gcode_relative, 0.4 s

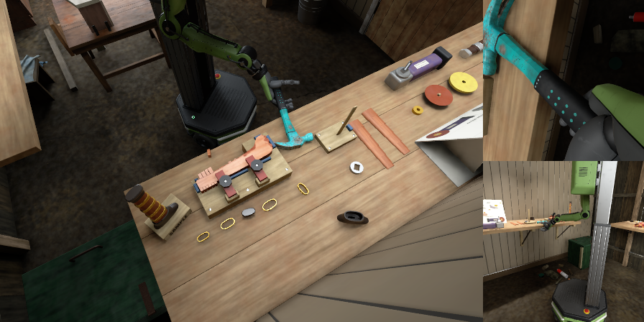R 505 -273 827, 95 29 -11, 8 -57 -82, 76, tips 21 0 126, 23 94 127, 4 88 125, -13 77 123. Base. Camera 578 -959 1623, -17 40 -90, 93 38 -1

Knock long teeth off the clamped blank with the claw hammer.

G91 G1 X0.0 Y0.0 Z0.0 A0.0 B0.0 C0.0 S96.0
M100 (thumb) -1.8 -2.2 -0.7
M100 (index) -1.3 12.7 -4.3
M100 (middle) 0.1 3.9 -0.3
M100 (ring) -0.4 4.2 -0.6
